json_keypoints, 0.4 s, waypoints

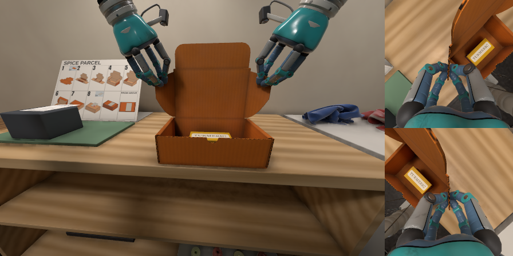R 508 -133 165, 33 36 -87, 8 -93 -35, 3, tips 0 -8 123, 8 0 122, 0 8 122, -8 0 121. L 505 117 165, 36 -35 -86, -7 -93 36, 5, tips 0 9 122, 9 0 122, 0 -10 122, -8 0 122. Base. Camera 171 8 161, 94 8 -33, 9 -100 0
{"right": {"points": [467.9, -176.0, 269.2, 507.2, -122.7, 168.6, 508.9, -143.7, 160.6], "thumb": [0.0, -7.5, 122.7], "index": [7.6, 0.0, 122.3], "middle": [0.0, 8.5, 122.1], "ring": [-7.8, 0.0, 120.9]}, "left": {"points": [461.6, 159.9, 268.5, 503.7, 105.6, 169.3, 505.4, 129.0, 160.4], "thumb": [0.0, 8.6, 121.8], "index": [9.2, 0.0, 122.0], "middle": [0.0, -9.8, 122.0], "ring": [-7.9, 0.0, 121.7]}, "base": [0.0, 0.0, 0.000]}

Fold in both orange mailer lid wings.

{"right": {"points": [489.8, -189.9, 270.2, 513.0, -129.0, 168.9, 519.1, -146.6, 161.7], "thumb": [0.0, 7.3, 112.8], "index": [-10.4, -3.0, 111.3], "middle": [0.0, -9.7, 111.1], "ring": [4.6, -3.0, 114.0]}, "left": {"points": [455.4, 170.4, 296.9, 492.9, 108.8, 199.3, 496.5, 143.3, 186.0], "thumb": [0.0, 16.1, 121.6], "index": [16.7, 0.0, 121.7], "middle": [0.0, -17.4, 122.0], "ring": [-15.9, 0.0, 121.6]}}
